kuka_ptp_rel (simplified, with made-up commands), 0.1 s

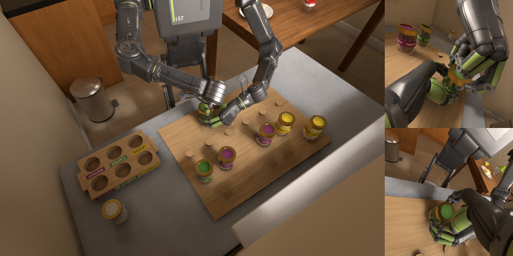R joints 85 9 -96 65 122 -97 -114, 432 -16 949, 0 0 -100, -98 19 0, 51, tips 14 14 124, 24 81 125, 7 80 125, -10 40 62, -21 40 56. L joints 28 28 -42 90 93 -50 9, 434 -13 894, -44 -76 -49, -86 50 -1, 51, tips 15 -13 124, 25 -79 125, 6 -79 125, -10 -43 56, -22 -41 51. Torso joints 459. Base. Camera 979 -170 1650, -55 9 -83, 22 97 -4

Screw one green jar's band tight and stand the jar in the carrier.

R: PTP_REL {A1 -0.10, A2 3.72, A3 -0.10, A4 4.20, A5 0.81, A6 6.92, A7 9.10}
R: GRIP(36.3)
R: SET_ring({ring_x 0.0, ring_y 0.0, ring_z -1.6})
L: PTP_REL {A1 -0.04, A2 -0.01, A3 0.03, A4 -0.09, A5 0.09, A6 -0.02, A7 -0.15}
L: GRIP(36.1)
